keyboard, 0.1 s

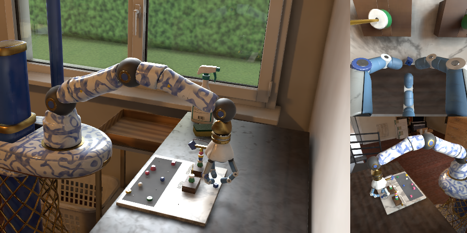R 175 696 1156, 0 100 0, 73 0 68, 26, tips 0 -21 132, 18 10 132, -18 10 132. Base. Camera 731, 2 38 93, 100 -6 0

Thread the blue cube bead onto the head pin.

> f2 x1
